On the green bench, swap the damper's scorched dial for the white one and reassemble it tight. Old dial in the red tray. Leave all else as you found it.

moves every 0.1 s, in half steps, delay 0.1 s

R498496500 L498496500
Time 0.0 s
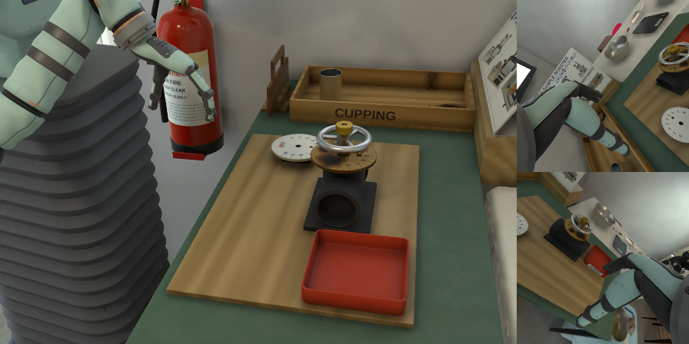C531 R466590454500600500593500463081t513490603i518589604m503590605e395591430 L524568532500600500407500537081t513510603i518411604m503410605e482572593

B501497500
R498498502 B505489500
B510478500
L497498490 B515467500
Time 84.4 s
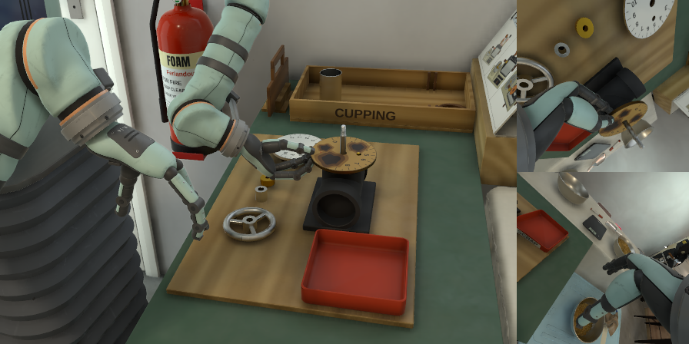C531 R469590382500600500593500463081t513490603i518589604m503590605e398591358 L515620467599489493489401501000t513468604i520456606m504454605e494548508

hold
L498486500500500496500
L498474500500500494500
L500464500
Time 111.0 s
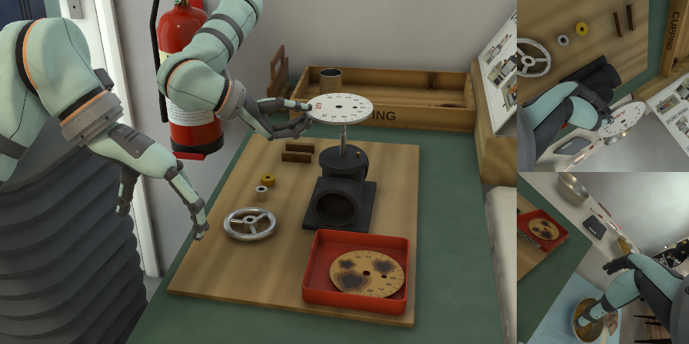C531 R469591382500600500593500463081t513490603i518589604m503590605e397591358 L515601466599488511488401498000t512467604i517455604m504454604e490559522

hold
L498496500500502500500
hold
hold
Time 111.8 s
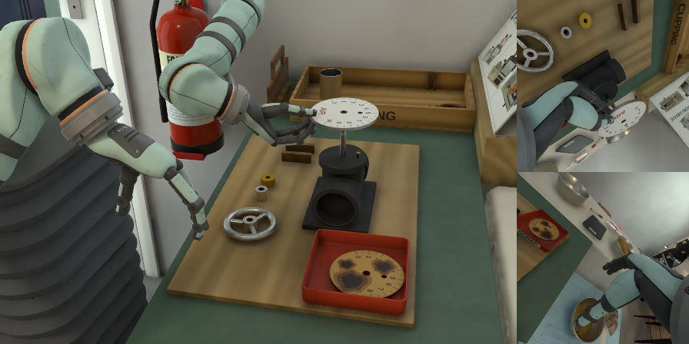C531 R469590382500600500593500463081t513490603i518589604m503590605e397591358 L516602465599488510488401498000t512467604i517455604m504454604e491558521

L496516504496504502500
L498522502
L498524502
L498522500
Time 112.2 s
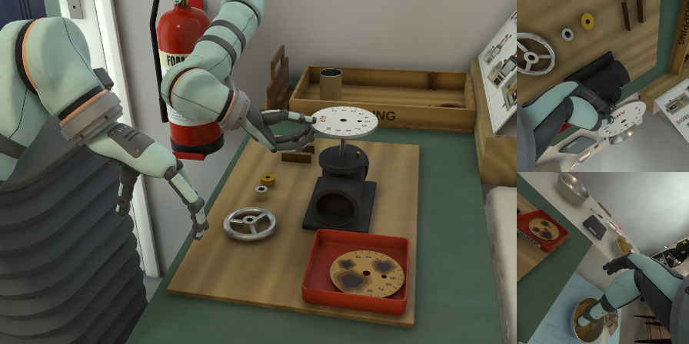C531 R469590382500600500593500463081t513490603i518589604m503590605e397591358 L516607465599490508490401501000t512467604i517455604m504454604e490560522

L498518500
L498514500
hold
hold
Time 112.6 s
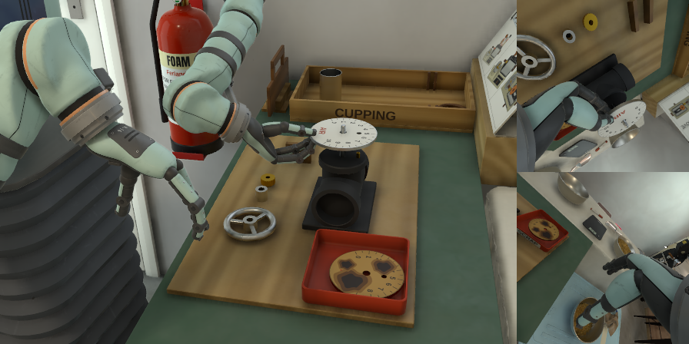C531 R469590382500600500593500463081t513490603i518589604m503590605e397591358 L516611465599490508490401501000t512467604i517455604m504454604e489562521

hold
hold
hold
L496498502
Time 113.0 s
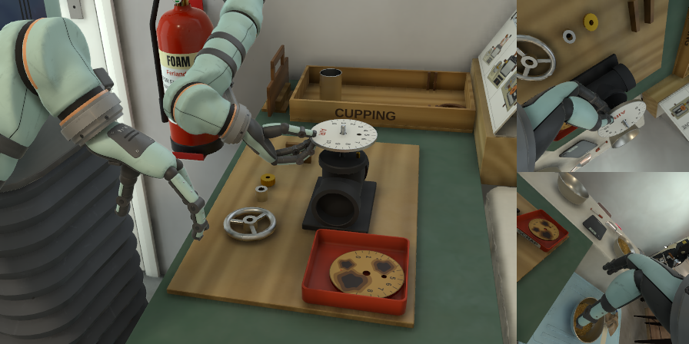C531 R469590382500600500593500463081t513490603i518589604m503590605e397591358 L516611465599490508490401501000t512467604i517455604m504454604e489561521

hold
L498496502
hold
hold
L498504502
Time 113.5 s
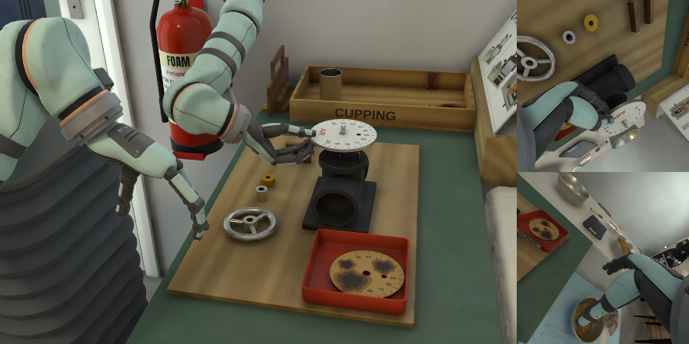C531 R469590382500600500593500463081t513490603i518589604m503590605e397591358 L516611465599490508490401501000t512467604i517455604m504454604e489562521

L498512502
L498520500
L498526500
L498524502
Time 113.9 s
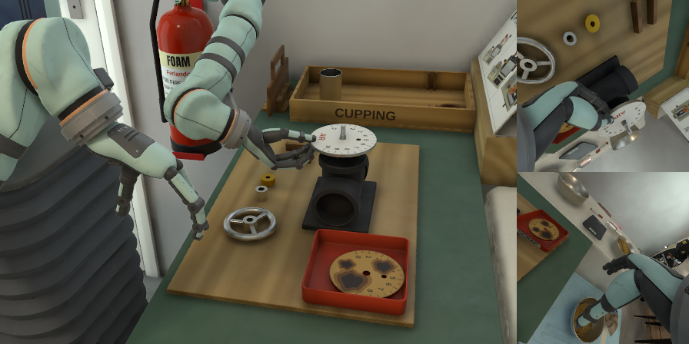C531 R469590382500600500593500463081t513490603i518589604m503590605e397591358 L516615465599490508490401501000t512467604i517455604m504454604e489563521

L498518502
L498514500e501502490
L498512500
hold
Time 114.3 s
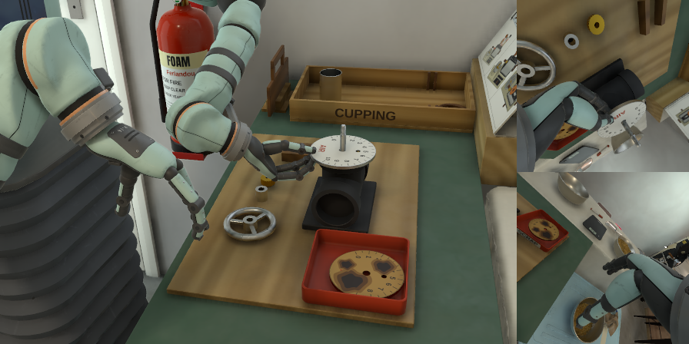C531 R469590382500600500593500463081t513490603i518589604m503590605e397591358 L516620465599490508490401501000t512467604i517455604m504454604e488565519

hold
hold
Lt501485494i500508497m500503499
Lt500501500i500501500m500501500
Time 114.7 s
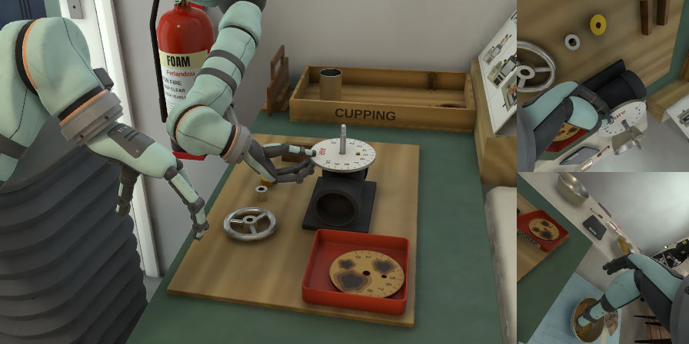C531 R469590382500600500593500463081t513490603i518589604m503590605e398591358 L516621465599490508490401501000t512467604i517455604m504454604e488565519

Li500499500m500499500
Lt500501500i500498500m500498500
Lt500501500i500497500m500497500
Lt500502500i500497500m500497500
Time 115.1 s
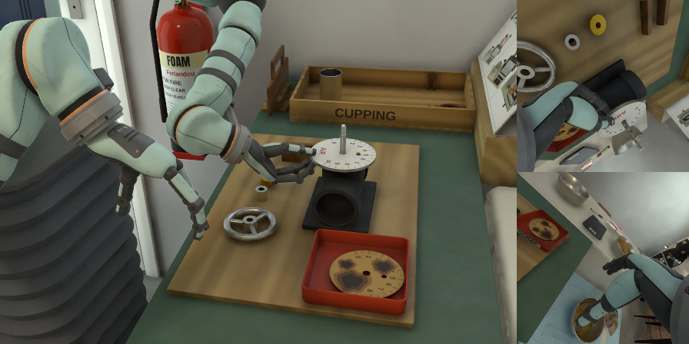C531 R469590382500600500593500463081t513490603i518589604m503590605e398591358 L516621465599490508490401501003t512469605i517454605m504453604e488565519

L498498502t500509499i500490500m500491500
Lt500514500i500486501m500486501
Lt500517500i500482501m500482501
Lt500514500
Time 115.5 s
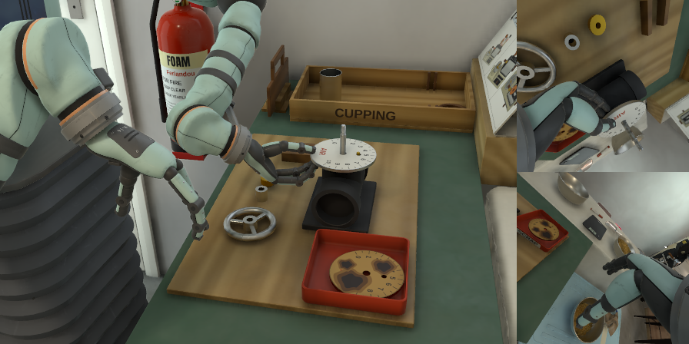C531 R469590382500600500593500463081t513490603i518589604m503590605e398591358 L516621465599490508490401501024t512479604i517442605m504442605e488565519

hold
hold
hold
hold
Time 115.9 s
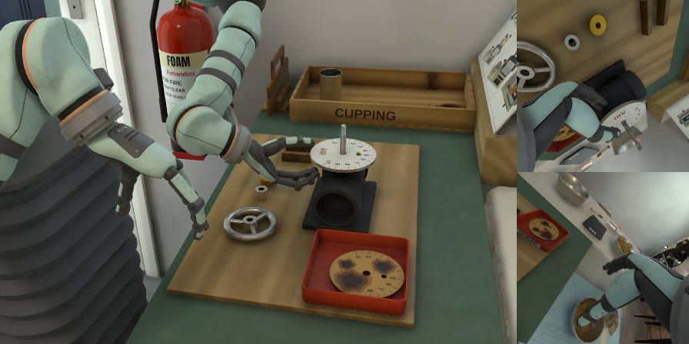C531 R469590382500600500593500463081t513490603i518589604m503590605e398591358 L516621465599490508490401501045t512489604i517432606m504432606e488565519

L492496501
L482496499
L472496498494496500500
L464496497486488501500
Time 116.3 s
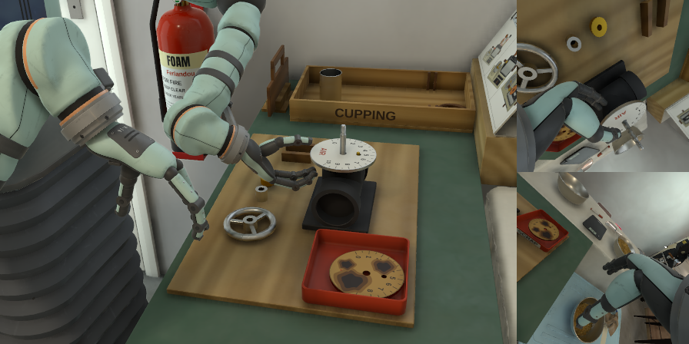C531 R469590382500600500593500463081t513490603i518589604m503590605e398591358 L514620465599490508490401501046t512490604i517432606m504431605e488566519

L459496493474476502500
L461494493462464503500
L468492496454458503500
L476492502450456502500
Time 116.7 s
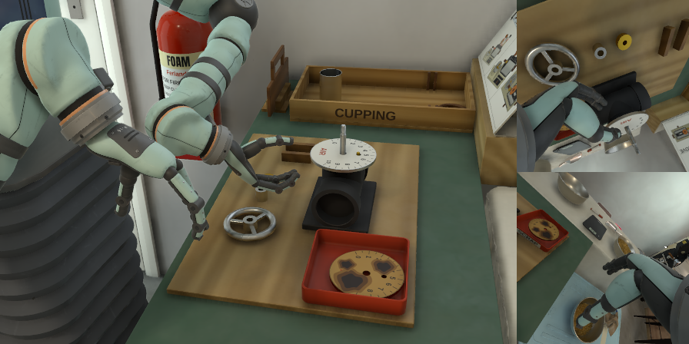C531 R469590382500600500593500463081t513490603i518589604m503590605e398591358 L505620464595497532489403523046t512490604i517432606m504431605e481578520

L482492503450456502500e475534508
L486492505450456504500e479526508
L490492505450456504500
L490492507450456504500
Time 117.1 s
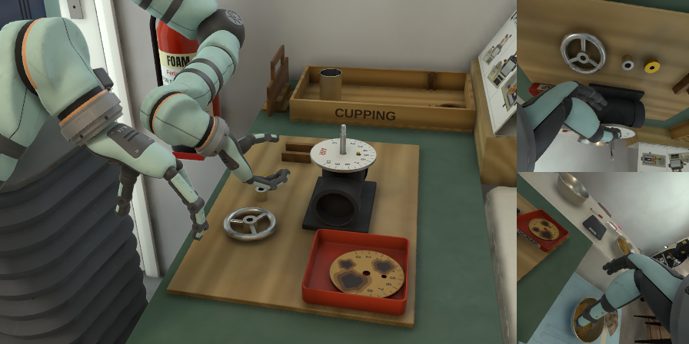C531 R469590382500600500593500463081t513490603i518589604m503590605e398591358 L501619466578518559479418553046t512490604i517432606m504431605e475585522

L491494509450456504500
L491494511452456502500
L491496513452456502500
L493498513450456504500
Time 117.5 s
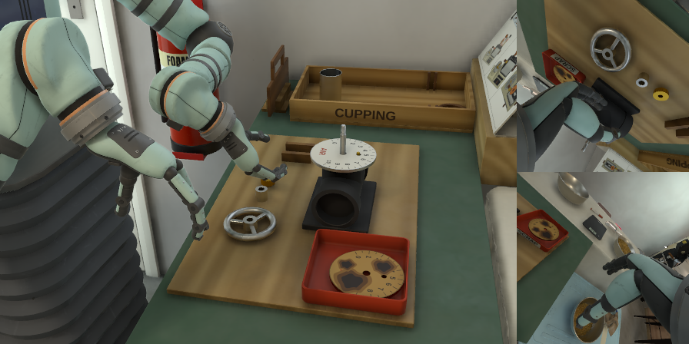C531 R469590382500600500593500463081t513490603i518589604m503590605e398591358 L499620468557542570462438568046t512490604i517432606m504431605e470590525

L493500513450456504500e480512528
L493502515452456504500
L495504514452458504500
L495508514450456504500
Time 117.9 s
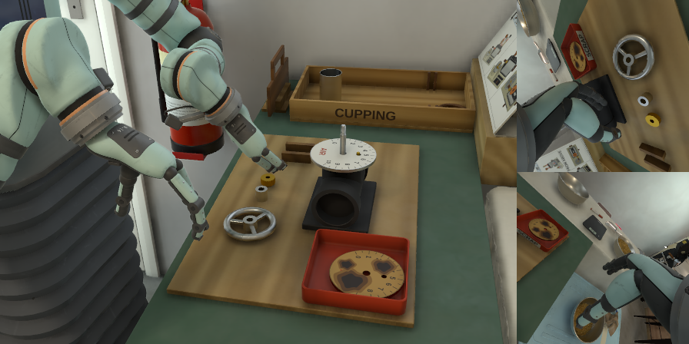C531 R469590382500600500593500463081t513490603i518589604m503590605e398591358 L497621470532570564439463570046t512490604i517432606m504431605e465594531

L495510516450456504500
L495510518452456502500
L495510516452456502500e463506543
L493512515450458504500
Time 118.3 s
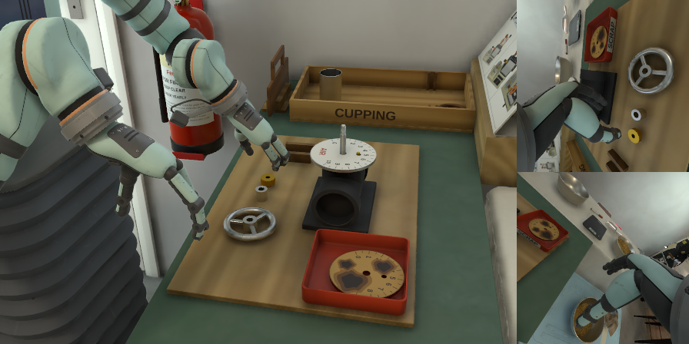C531 R469590382500600500593500463081t513490603i518589604m503590605e398591358 L496624473511591540418486555046t512490604i517432606m504431605e457596539

L495520514456462503500
L495532512464468503500
L497536510474476502500
L496530506482484501500
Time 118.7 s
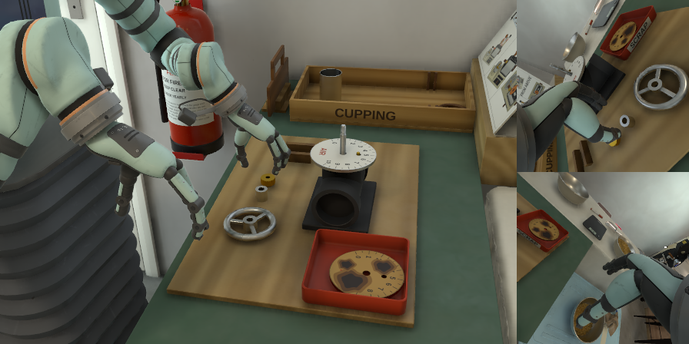C531 R469590382500600500593500463081t513490603i518589604m503590605e398591358 L494631475500600506404498529046t512490604i517432606m504431605e446598549

L498520502490492499500
hold
L498498500500500500500
hold
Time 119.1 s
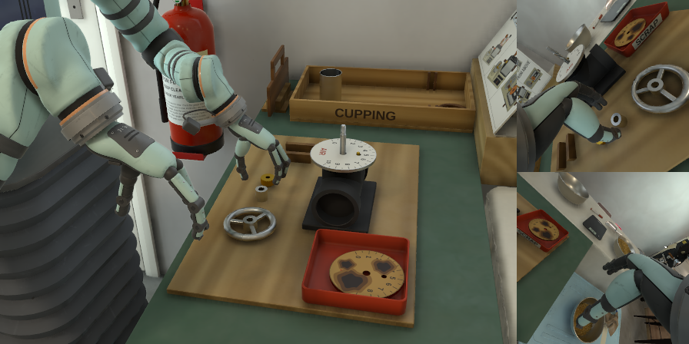C531 R469590382500600500593500463081t513490603i518589604m503590605e398591358 L494635475500600500403500523046t512490604i517432606m504431605e444598550

hold
L498504498t501494500i501505499m500505499
L498512498
L498520498i500505500m500505500
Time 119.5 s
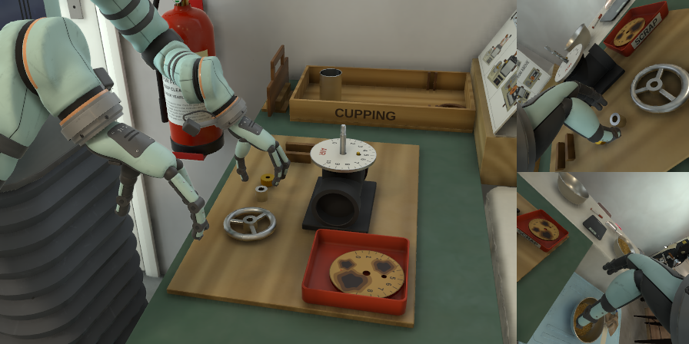C531 R469590382500600500593500463081t513490603i518589604m503590605e398591358 L494636475500600500403500523041t513488604i518434605m504434605e444599550

L498524498t500496500i500504500m500504500
L498520500t500496500i500504500m500504500
L498514500i500505500m499505500e504498502
Lt500496500i500505500
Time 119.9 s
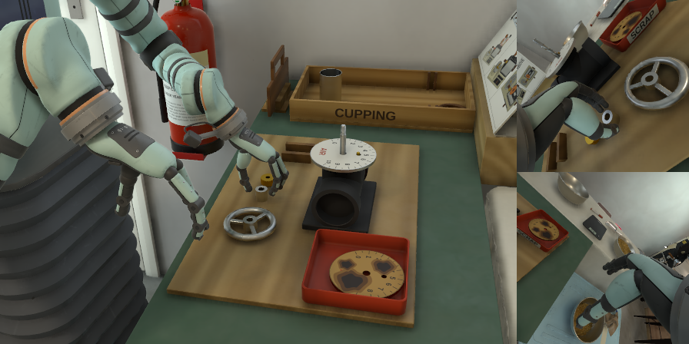C531 R469590382500600500593500463081t513490603i518589604m503590605e398591358 L494642475500600500403500524029t513482604i518440605m504440605e443599550

L500500502t500496500i500504500m500504500
Lt500496500i500505500m500505500
Lt500496500i500505500
Lt500496500i500505500m500504500
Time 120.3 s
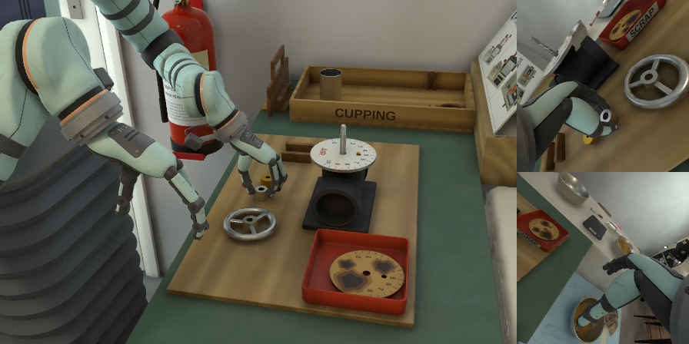C531 R469590382500600500593500463081t513490603i518589604m503590605e398591358 L494642475500600500403500523020t513478604i518446605m503445605e443599550

Lt500496500i500505500m500505500
Lt500501500i500500499
Li500499500
Lt500494499i500504499m500500499
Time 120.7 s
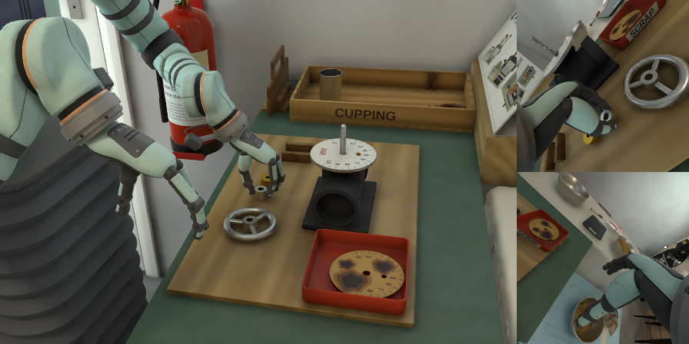C531 R469590382500600500593500463081t513490603i518589604m503590605e398591358 L494642475500600500403500523018t513478605i518447605m503449605e443599550

Lt501488497i500508498m500501499
Lt500490498i500506499m500500499
Lm500502499
Lt501491498i499506498
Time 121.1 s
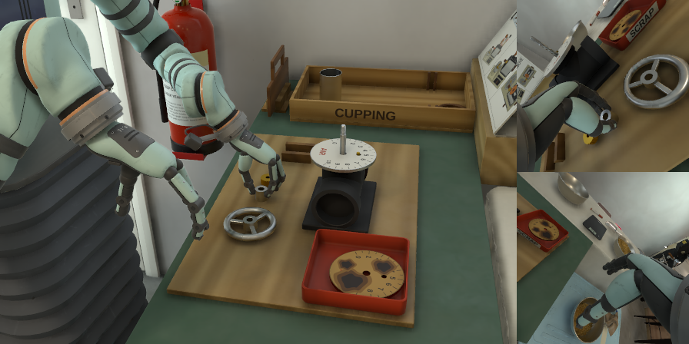C531 R469590382500600500593500463081t513490603i518589604m503590605e398591358 L494642475500600500403500523015t512476604i518448606m503447605e443599550

L498496500i499507498
L498490500
L498482500t502490497
L498470500m501503499
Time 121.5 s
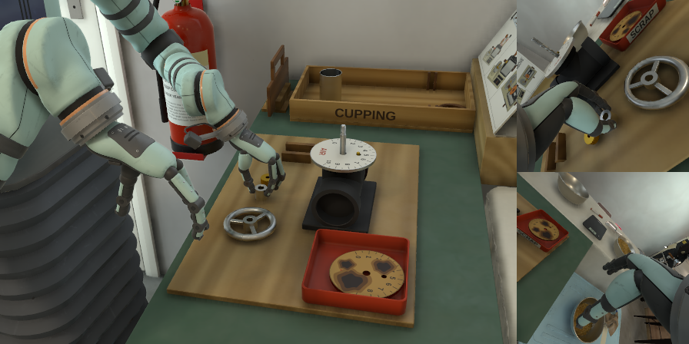C531 R469590382500600500593500463081t513490603i518589604m503590605e398591358 L494641475500600500403500524015t512476604i518448606m503447605e443599550

L500454500
L500434500i499508497
L502414500e519498489
L502402500t501488497i499509497m500504499e527498480
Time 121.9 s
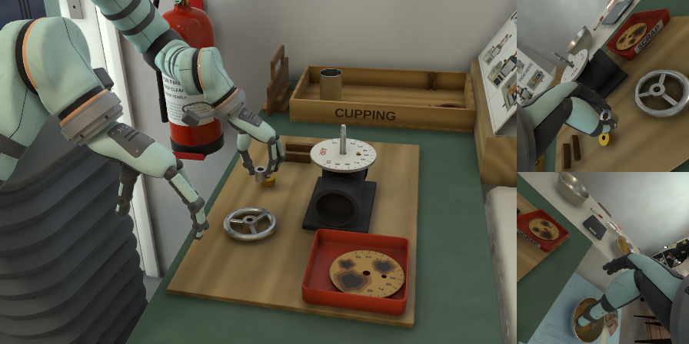C531 R469590382500600500593500463081t513490603i518589604m503590605e398591358 L495629475500600500403500523015t513476604i518449606m504448605e444599549

L504396498e530500468
L514396495e539500455
L529400492e550494446
L551420486e560484447
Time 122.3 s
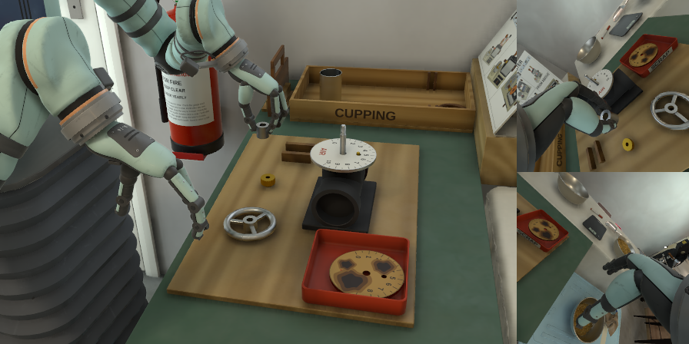C531 R469590382500600500593500463081t513490603i518589604m503590605e398591358 L497607474500600500403500524015t513476604i518449605m504448605e451598543

L571440481
L587464479
L593484477
L585494480
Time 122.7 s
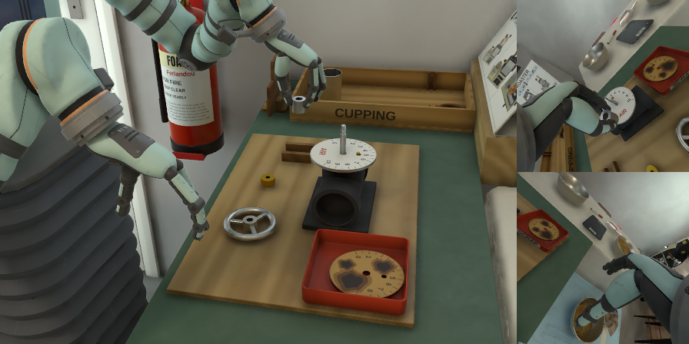C531 R469591382500600500593500463081t513490603i518589604m503590605e398591358 L514596470499600500403499524015t513476604i518449606m504448605e465593533

L569498483
L547498488
L530498494
L514498497
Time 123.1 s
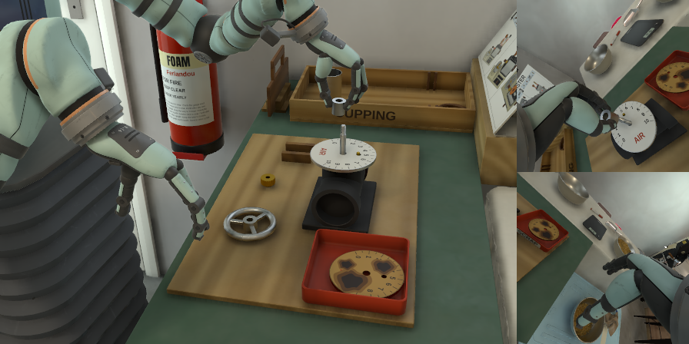C531 R469590382500600500593500463081t513490603i518589604m503590605e398591358 L528596466499600500403499524015t513476604i518449606m504448605e472587528

hold
hold
hold
L498504502500500498500
L498510502
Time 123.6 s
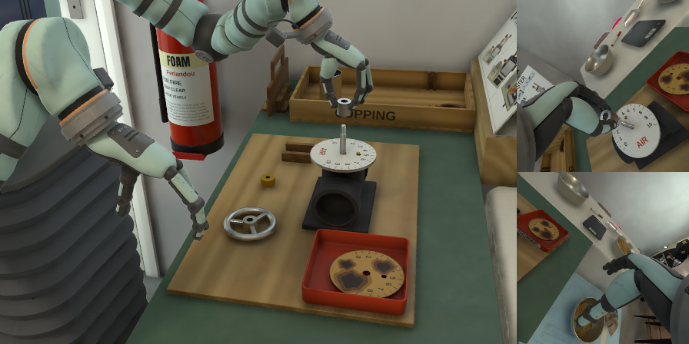C531 R469590382500600500593500463081t513490603i518589604m503590605e398591358 L530596466500600500403500524015t513476604i518449606m504448605e473587528

L496514500498500498500
L498518500498500496500
L498520502
L498520502
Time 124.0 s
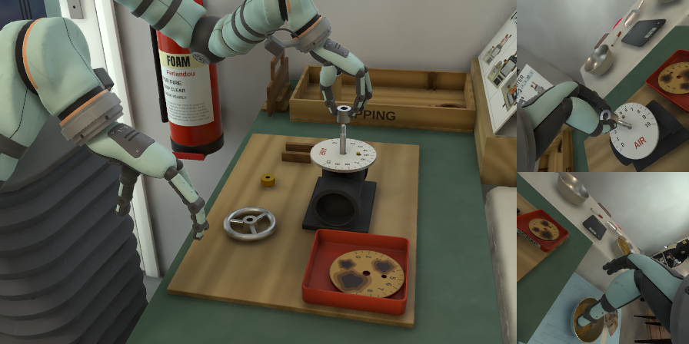C531 R469590382500600500593500463081t513490603i518589604m503590605e398591358 L530600466502600499403502524015t513476604i518449606m504448605e471588529

L498524500
L498530500
L498532500
L498530500
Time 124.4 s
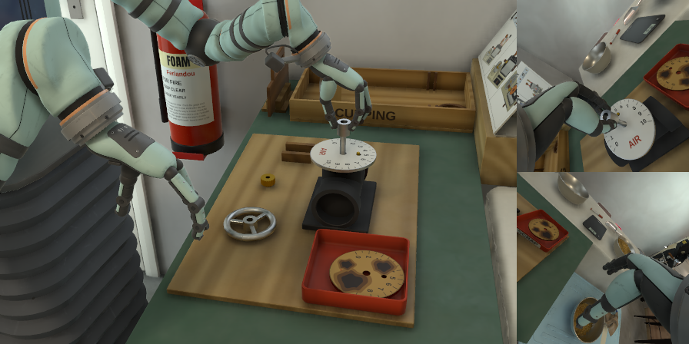C531 R469590382500600500593500463081t513490603i518589604m503590605e398591358 L530606466502600499403502524015t513476604i518449606m504448605e469590531

L496524500
L496520500
L498516500
L498510502
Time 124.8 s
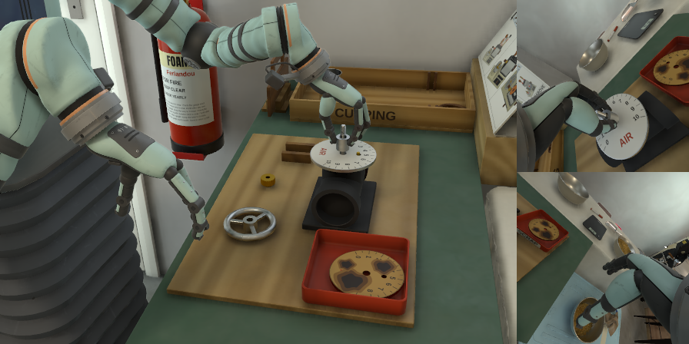C531 R469590382500600500593500463081t513490603i518589604m503590605e398591358 L529613466502600499403502524015t513476604i518449606m504448605e467592531

L498504500
hold
hold
hold
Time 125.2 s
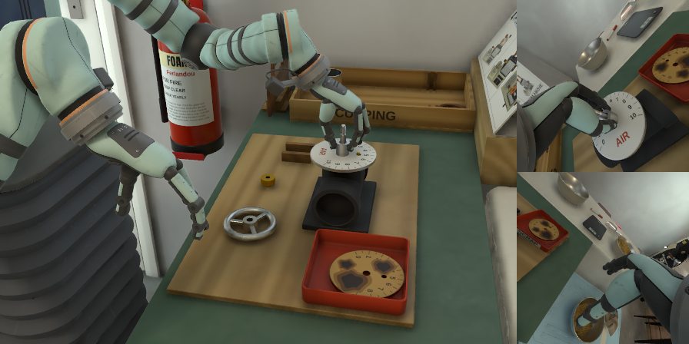C531 R469590382500600500593500463081t513490603i518589604m503590605e398591358 L529615466502600499403502524015t513476604i518449605m504448605e466592532

L498496502t501494498i500505498m500502499
L498492502t500499500i500501500m500501500
L498484500t500501500i500499500m500499500
L498474500t500501500i500498500m500498500
L498454500t500502500i500497500m500497500
L494436498t500502500i500497500m500497500
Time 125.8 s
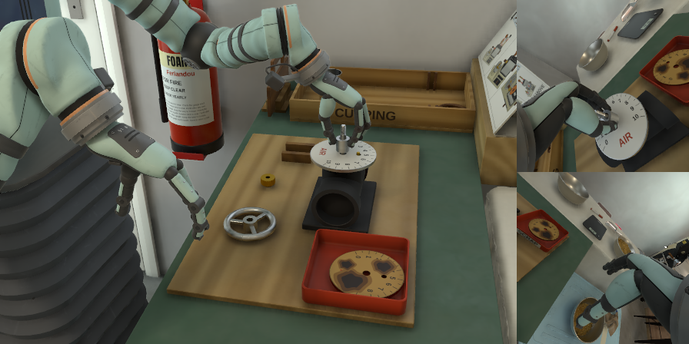C531 R469590382500600500593500463081t513490603i518589604m503590605e398591358 L529612466502600499403502524018t513478605i518447606m504447605e467591531

L480440496t500508500i500490500m500491500
L463456491t500512500i500486500m500487500
L437476485t500516500i500483500m500483500e491512487
L414492478500498502500t500516500i500484500m500484500
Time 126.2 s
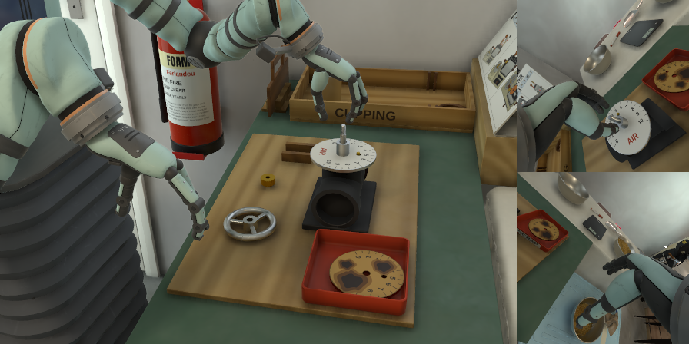C531 R469591382500600500593500463081t513490603i518589604m503590605e398591358 L524600464502600499403502524038t513486605i518435606m503436605e468592528

L402498475t500511500m500489500
L396502474502500502500
L396516474
L404534473500500504500e446534482
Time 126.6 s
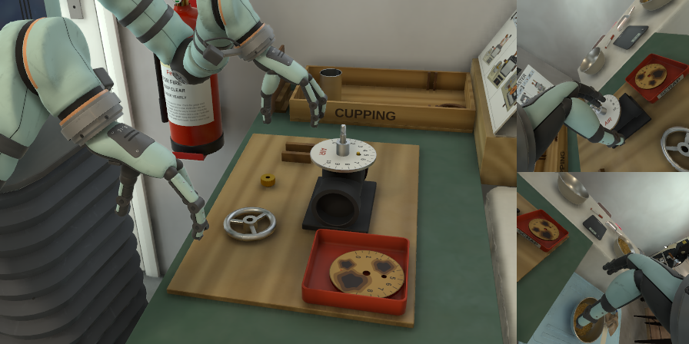C531 R469590382500600500593500463081t513490603i518589604m503590605e398591358 L505600460502600499403502523064t513499605i518423606m503423606e461598523

L422560480e461522513
L443582486e475510536
L467596494e489498547
L484600497e499490546
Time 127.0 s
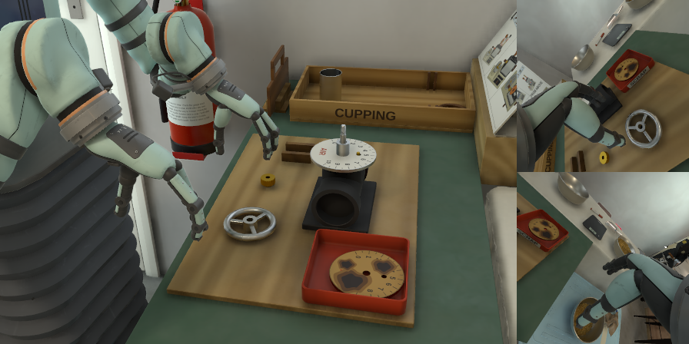C531 R469591382500600500593500463081t513490603i518589604m503590605e398591358 L488613455501600500403501523065t512500605i518422606m503422606e452603525

L492592501e501490534
L496574500e502494522
L496550500e503496512
L496530500
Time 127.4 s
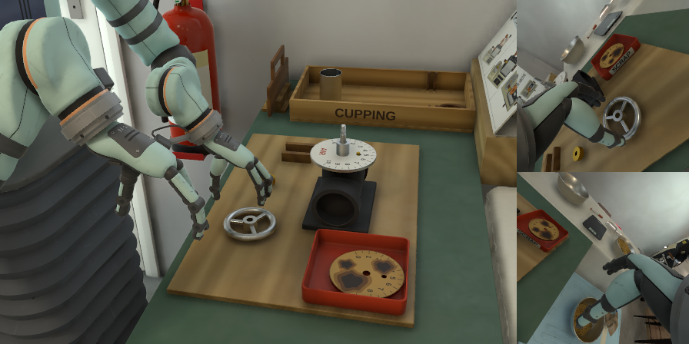C531 R469591382500600500593500463081t513490603i518589604m503590605e398591358 L485635454500600500403500523065t513500605i518422606m503422606e451602533

L498512502
hold
hold
hold
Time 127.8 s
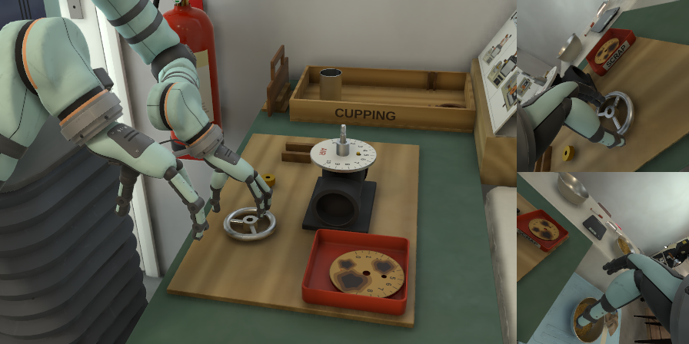C531 R469590382500600500593500463081t513490603i518589604m503590605e398591358 L485638454500600500403500523065t513500605i518422606m503422606e451602534

L500502500500504500500
L500508500502506500500
L500514502502506500500
L498518502500506500500
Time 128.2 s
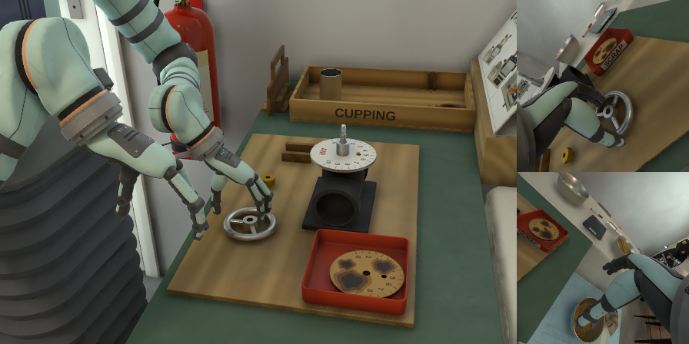C531 R469590382500600500593500463081t513490603i518589604m503590605e398591358 L485640454500600501403500526065t513500605i518422606m503422606e452601534

L498516502
L498514502
hold
hold
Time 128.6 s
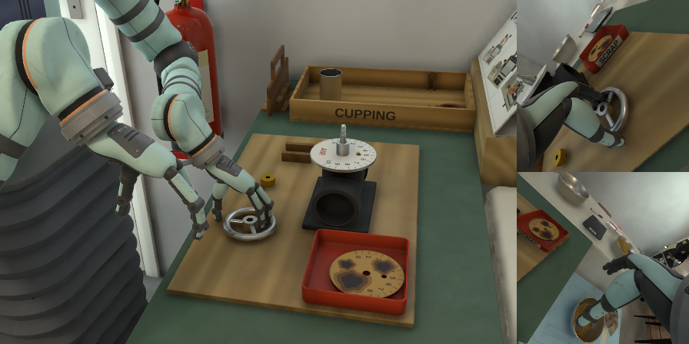C531 R469590382500600500593500463081t513490603i518589604m503590605e398591358 L485643455500600500404500528065t513500605i518422606m503422606e452601535

hold
Lt500496500i500503500m500505500
hold
Lm500505500
Lt500497500i500503500m500505500
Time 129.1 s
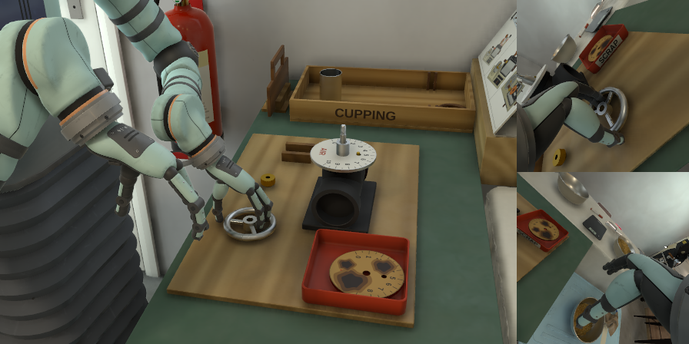C531 R469590382500600500593500463081t513490603i518589604m503590605e398591358 L485643455500600500404500528059t513497605i518425606m503426606e452601535

Lt500497500i500503500m500505500
Lt500497500m500505500
Lt500501500i500503500m500500499
Li500503500
Li500503500m500499500
Lt500501500i500504500
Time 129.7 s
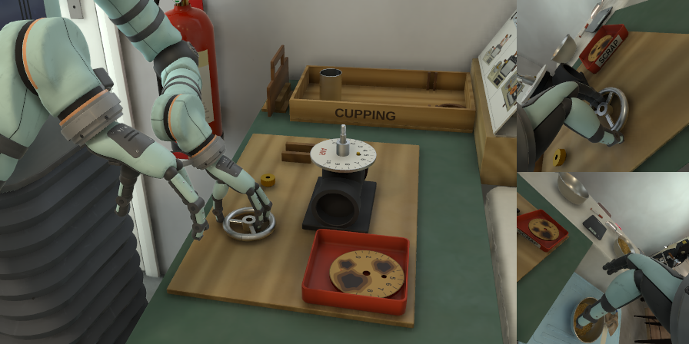C531 R469590382500600500593500463081t513490603i518589604m503590605e398591358 L485643455500600500404500528055t513497605i518429606m503429605e452601535

Lt500496500i500501500m500502500
Lt501487499i500506499m500505499
Lt501479499i500511499m500507499
Lt501479498i499512498
Lt501478498i499515498m500509499
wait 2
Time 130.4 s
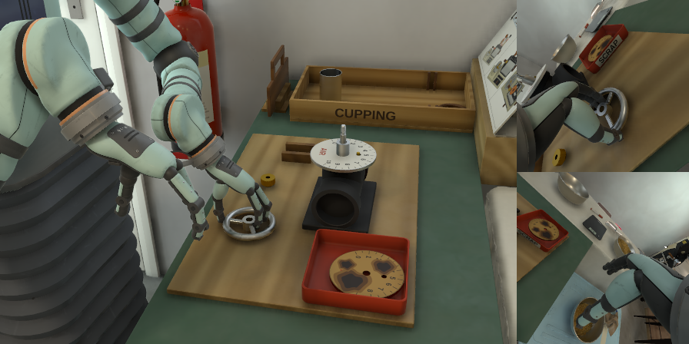C531 R469590382500600500593500463081t513490603i518589604m503590605e398591358 L485643454500600500404500528050t513494605i518431605m503431605e452601535

L500490500
L500482500
L498466502
L498450502e506498498
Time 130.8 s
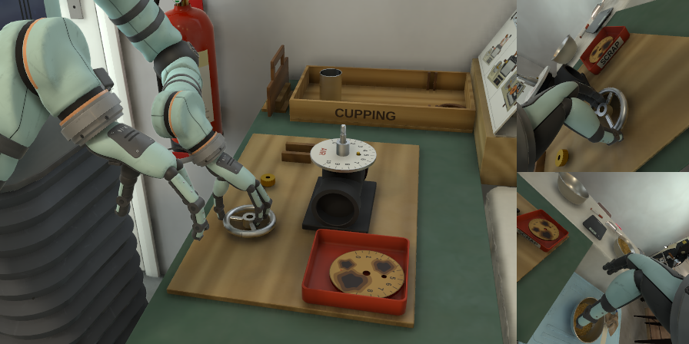C531 R469590382500600500593500463081t513490603i518589604m503590605e398591358 L485641454500600500404500528050t513494605i518431605m503431605e452601535

L502424502e507498491
L502404502e505502482
L504394502500498498500e504506468
L508390501e505508456
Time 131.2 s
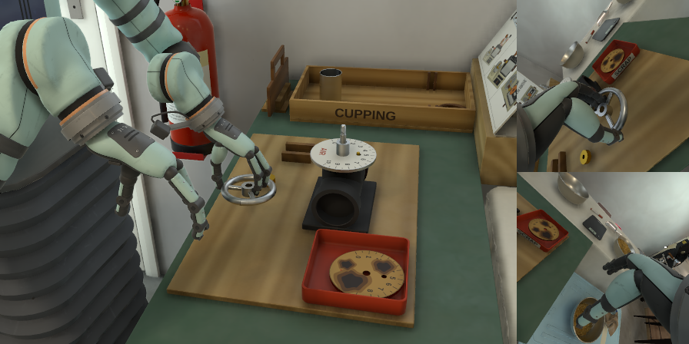C531 R469590382500600500593500463081t513490603i518589604m503590605e398591358 L486624455500600500404500528050t513494605i518431605m503431605e453601533

L523394506e510504449
L541402513e520496450
L564426521e536482475
L584450528500498500500e550468504
